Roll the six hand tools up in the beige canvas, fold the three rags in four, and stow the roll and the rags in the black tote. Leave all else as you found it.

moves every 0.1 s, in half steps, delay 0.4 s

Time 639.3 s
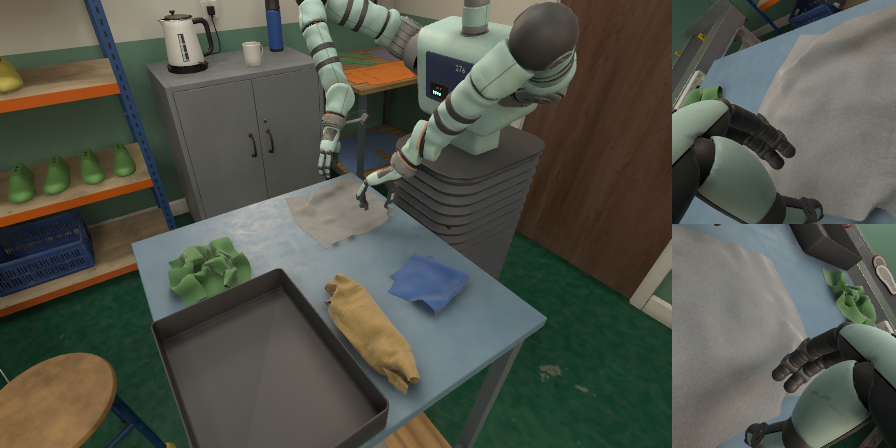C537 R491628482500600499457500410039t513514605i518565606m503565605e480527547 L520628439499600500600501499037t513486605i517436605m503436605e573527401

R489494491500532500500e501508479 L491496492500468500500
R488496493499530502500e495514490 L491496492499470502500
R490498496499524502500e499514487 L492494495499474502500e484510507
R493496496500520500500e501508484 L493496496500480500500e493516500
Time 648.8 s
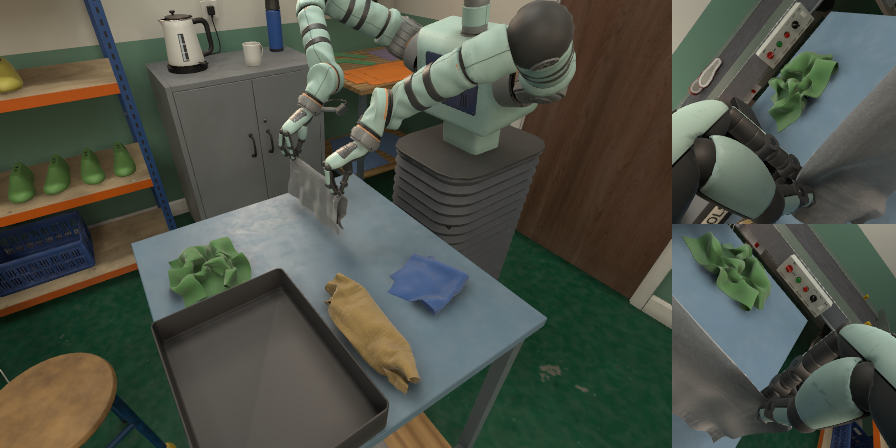C537 R468608466493600495419491443000t512532605i518542605m502543605e482524543 L495608424492600495587509548000t513476604i518464603m504463605e572527402

hold
hold
hold
hold
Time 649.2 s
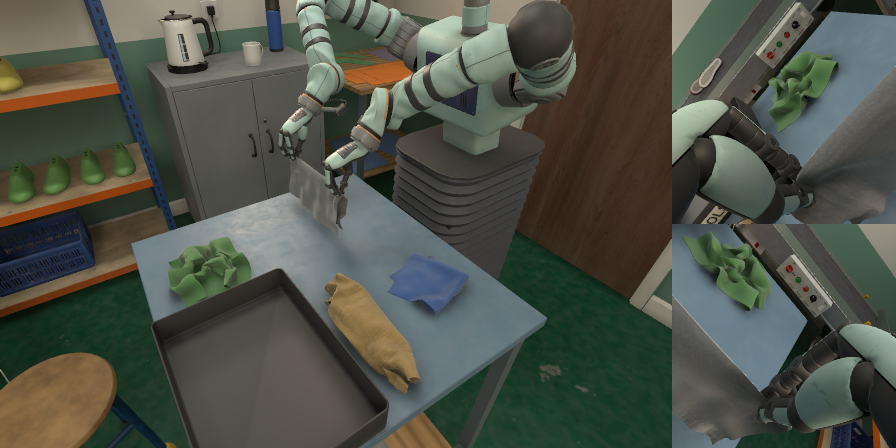C537 R468608466493600495419491443000t512532605i518542605m502543605e482524543 L495608424492600495587509548000t513476604i518464603m504463605e572527402

hold
hold
hold
hold
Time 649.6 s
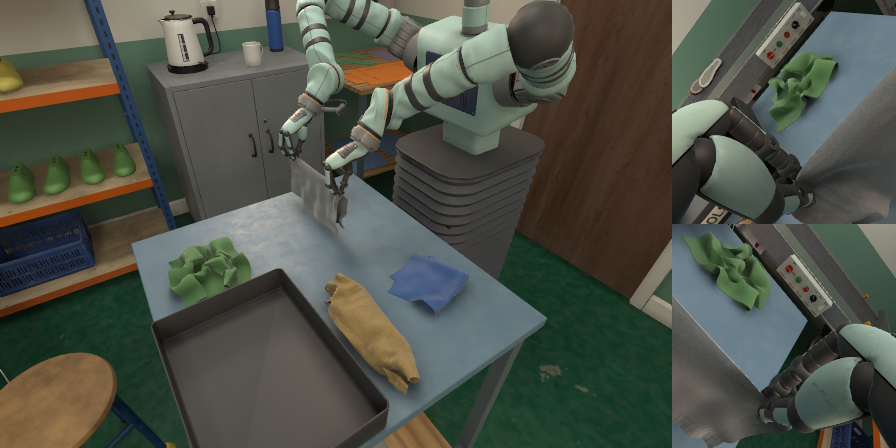C537 R468608466493600495419491443000t512532605i518542605m502543605e482524543 L495608424492600495587509548000t513476604i518464603m504463605e572527402

hold
hold
hold
hold
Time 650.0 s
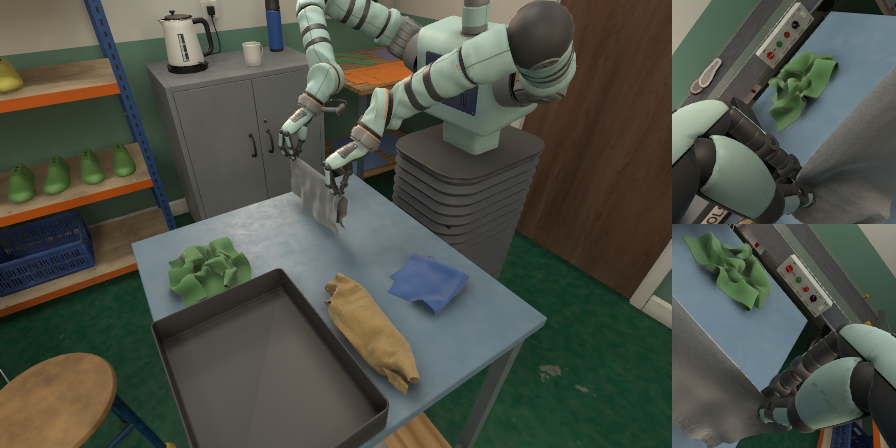C537 R468608466493600495419491443000t512532605i518542605m502543605e482524543 L495608424492600495587509548000t513476604i518464603m504463605e572527402

hold
hold
R503506502498500503500 L502506501499500502500
R505516503496500507500 L505516503496500507500
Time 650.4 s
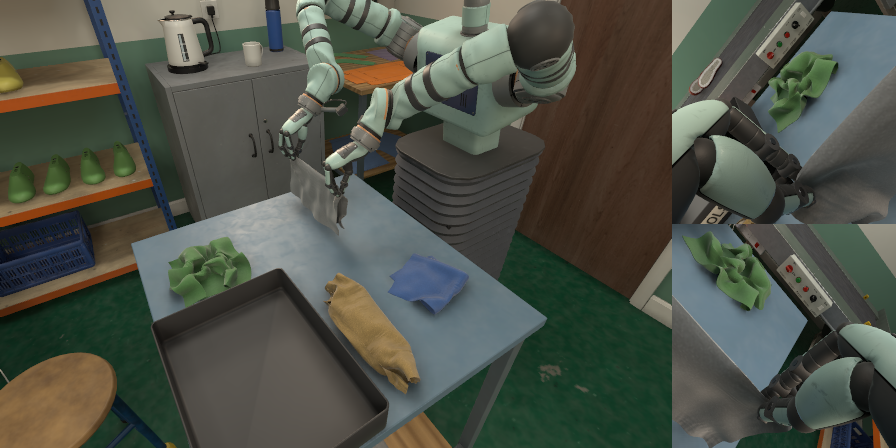C537 R468608466493600495419491443000t512532605i518542605m502543605e482524543 L495608424492600495587509548000t513476604i518464603m504463605e572527402

R512526507493500512500 L514524509493500512500
R520530513490500515500 L520528513490502515500
R530530519489498517500 L529530518489502517500e488534493
R536528522488498519500 L534530521488502519500e488534497
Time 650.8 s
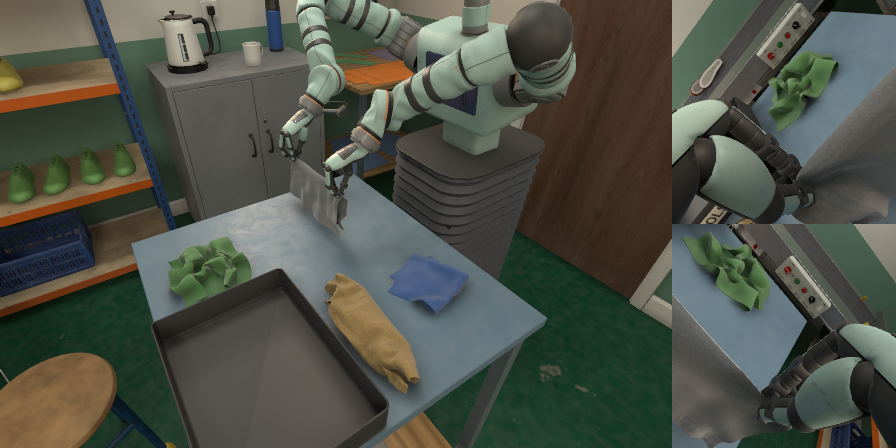C537 R468609466491599494419489443000t512532605i518542605m502543605e481525543 L495610424491599494587511548000t513476604i518464603m504463605e572527402

R536528522488498519500e486550489 L536530522488502519500e484544495
R534530521490498520500e481566493 L536530522488502519500e488560490
R534530521490498520500e481576497 L534528521488500519500e493574484
R536532522488500519500e483586501 L534530521488500519500e497586482
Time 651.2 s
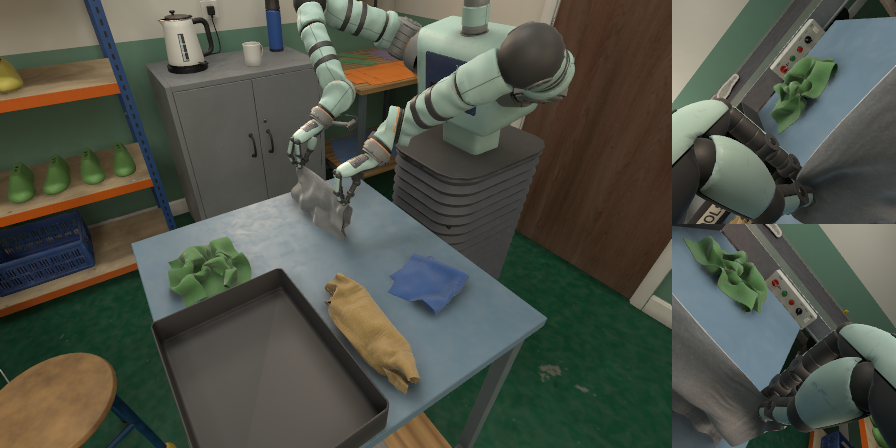C537 R474617470478596486422474444000t513532605i518542606m502542605e478533541 L501617427478596486585526545000t513476604i518464603m504463605e570535400

R536530522488500519500e486592503 L536530522488502519500e504592486
R536530522488498519500e492598509 L536530522488502519500e509596489
R536530522488498519500e496604514 L534528521487500518500e516600493
R536530522490500520500e503608518 L536530522487500518500e521602497
